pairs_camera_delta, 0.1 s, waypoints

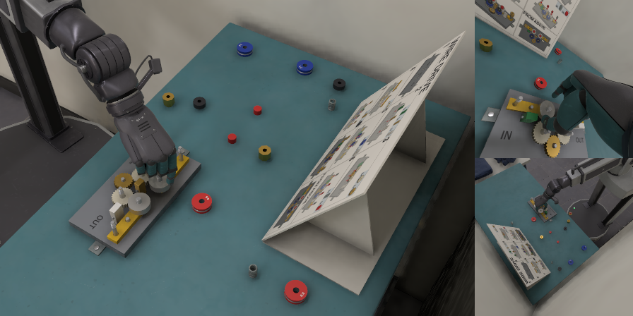R -140 22 1046, 0 63 77, 63 60 -49, 22, tips 15 17 122, 15 74 123, 7 33 72, -8 29 66, -17 31 57. Base. Camera 890, 1 -63 -77

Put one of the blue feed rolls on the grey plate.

position x=+53 y=-66 z=+19 rotation rx=+0.0 ry=-7.3 rz=-8.7 grip=+6 thumb thumb_x=+0 thumb_y=-2 thumb_z=+0 index index_x=+0 index_y=+6 index_z=+0 middle middle_x=-1 middle_y=+3 middle_z=+11 ring ring_x=-1 ring_y=+1 ring_z=+9 little little_x=-1 little_y=+1 little_z=+9 | base forward=+0 left=+1 turn_left=+0.0
